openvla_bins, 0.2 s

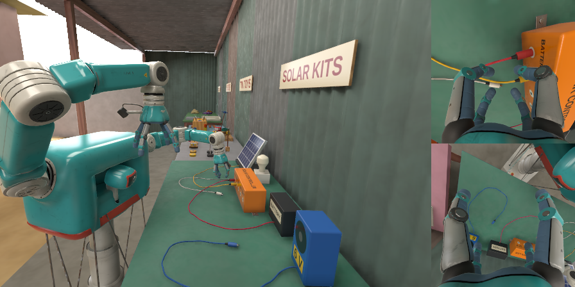R -184 10 684, -2 98 22, 30 -20 93, 126, tips 0 -73 123, 72 0 123, 0 72 123, -72 0 123. L 42 179 1267, 17 97 19, 78 -25 57, 47, tips 0 33 122, 28 0 121, 0 -28 121, -29 0 121. Base. Camera 545, 2 -98 -22

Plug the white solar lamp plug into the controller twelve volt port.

128 128 128 128 128 128 255 128 128 128 128 128 128 128 128 128 128 128 128 116 135 106 128 156 135 103 128 129 129 131 128 129 128 125 129 125 128 129 128 128 128
